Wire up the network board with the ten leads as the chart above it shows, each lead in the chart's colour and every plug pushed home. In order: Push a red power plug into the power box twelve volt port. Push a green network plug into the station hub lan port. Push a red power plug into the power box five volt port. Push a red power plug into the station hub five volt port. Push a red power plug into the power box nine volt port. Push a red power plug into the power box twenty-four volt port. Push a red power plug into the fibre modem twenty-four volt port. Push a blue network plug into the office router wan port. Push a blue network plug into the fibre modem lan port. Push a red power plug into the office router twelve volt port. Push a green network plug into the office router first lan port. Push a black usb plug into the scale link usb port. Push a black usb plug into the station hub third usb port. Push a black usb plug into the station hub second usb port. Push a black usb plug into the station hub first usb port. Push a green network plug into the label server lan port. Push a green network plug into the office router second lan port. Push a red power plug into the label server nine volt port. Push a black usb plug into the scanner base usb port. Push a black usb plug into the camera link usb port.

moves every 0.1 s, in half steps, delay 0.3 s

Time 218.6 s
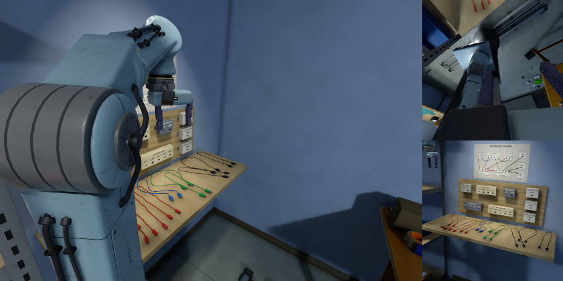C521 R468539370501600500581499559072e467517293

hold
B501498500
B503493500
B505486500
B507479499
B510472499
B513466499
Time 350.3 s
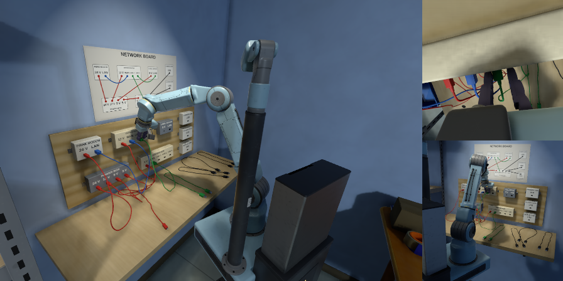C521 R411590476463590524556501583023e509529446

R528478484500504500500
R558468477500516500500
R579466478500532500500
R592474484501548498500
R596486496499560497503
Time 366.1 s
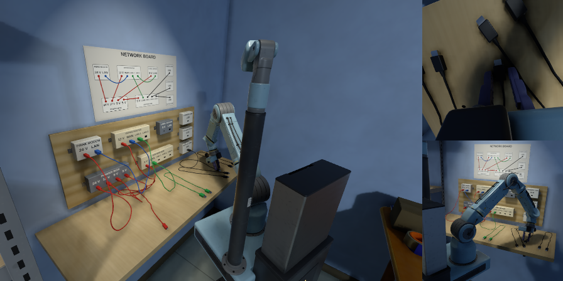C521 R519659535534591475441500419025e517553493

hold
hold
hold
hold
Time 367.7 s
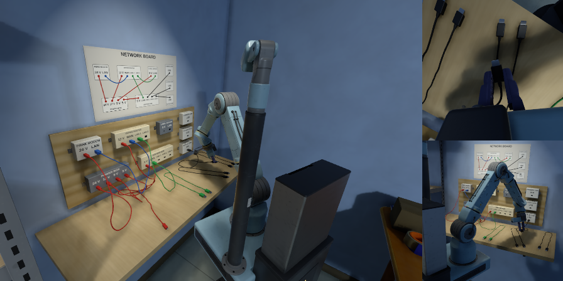C521 R508639527540591512528500404016e518535471

R442482472500426500500
R441486474500428500500
R439488473500426500500
R435490474500424500500
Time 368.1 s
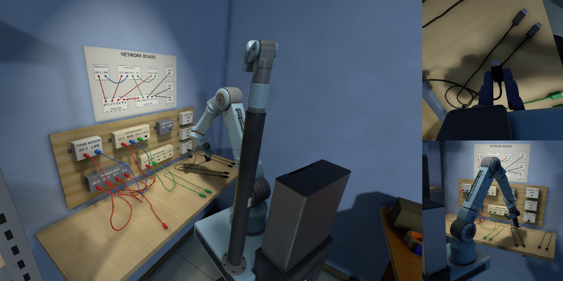C521 R496635520528590532576500435016e519530461

R434492478500426500500
R434494482499428502500
R432496484499426502500e514498509
R431496485500426500500e515502520
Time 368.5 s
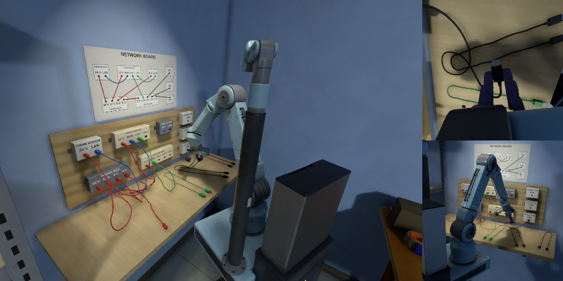C521 R481632515506590542599499487016e521527456

R429498491500424500500e513508530
R430502496499426502500e515516545
R432502503499430502500e518524559
R434502508499438502500e519530570
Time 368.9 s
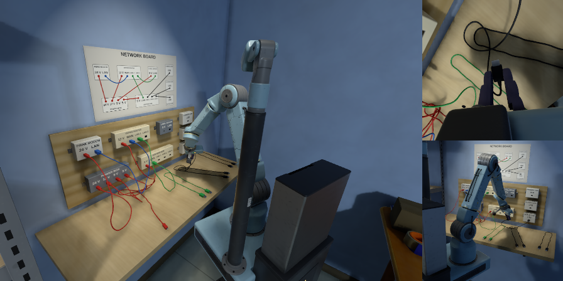C521 R466632511482591539591499542016e524528459

R439504513499454502500e509534568
R445506520500470500500e497536558
R456506519500484500500
R467502516
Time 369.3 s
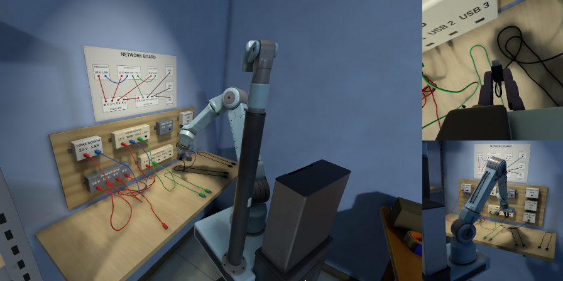C521 R452632513466590527562500579016e527534473

R482500511500498500500
R492502504
hold
hold
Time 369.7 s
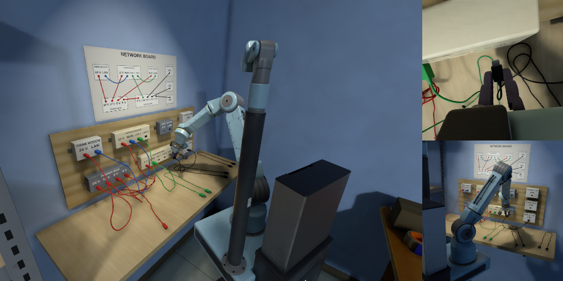C521 R444633516465590524556500583016e525539480

hold
R501498503
R503498505497500497500
R502498507496500494500
R502498507494498494500
R504498508494498494500
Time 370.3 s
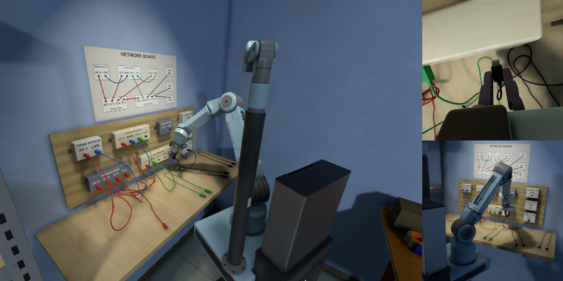C521 R444633517465591524556500583016e525539480

R503498509496500494500
R500498506496500492500
R496498505496500492500
R496500507496500494500
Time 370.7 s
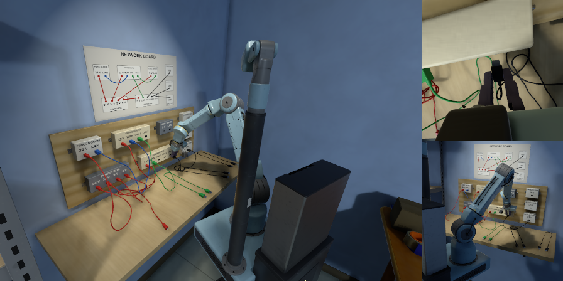C521 R445632518469593519555501584016e525541483

R494500506
R492498506
R490498505
R492500506
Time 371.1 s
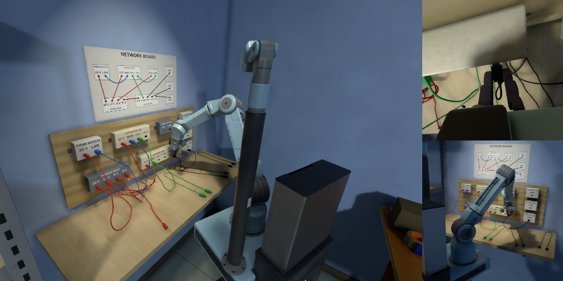C521 R444632520474595517555501584016e524543485

R491502508
R489500507
R489500509
R486500510
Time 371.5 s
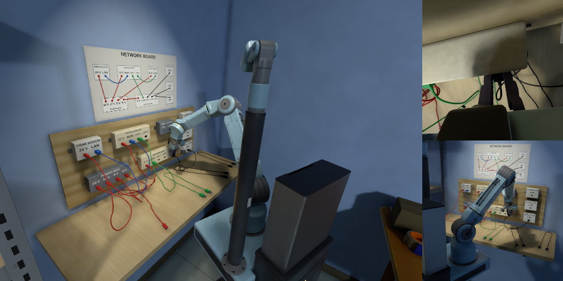C521 R442632521474595516555501583016e523544486

R484500511
hold
R494500504
R497500501
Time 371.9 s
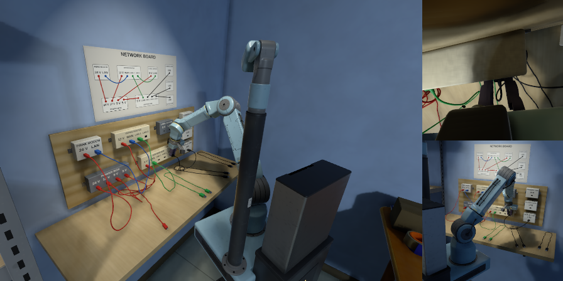C521 R441632522475595516555501583016e521546487

R503500499
R503500497
hold
hold
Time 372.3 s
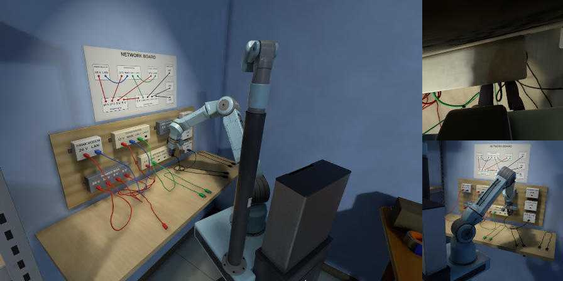C521 R441632522474595517555501583016e522545486

R503498497500500500510
R501498498500500500508
R499498497
R499498497
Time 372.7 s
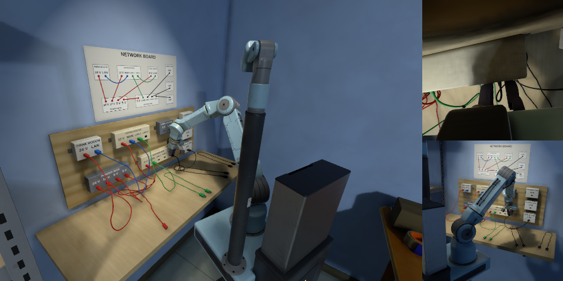C521 R441632522473595517555501584017e522545486

R506492494
R516484489500502500500
R539476477500510500500
R563468470500524500500
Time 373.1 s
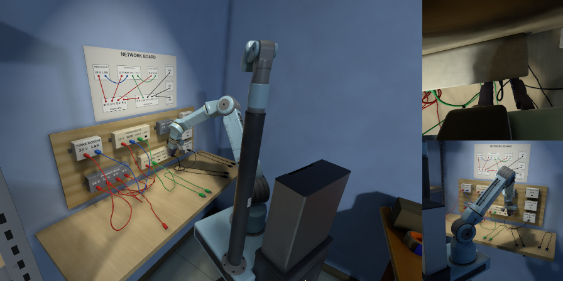C521 R441631521473595517555501584025e523544485

R573472472502544501500
R575484477502560501500
R574492480502566501500e510460432
R576496487502568501500
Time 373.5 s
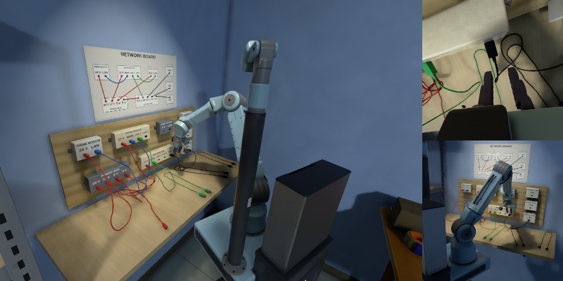C521 R453625516476595523570500572025e529534474

R578500492502570501500
R578504492504570501500
R578506494503568499500
R579508497503568499500
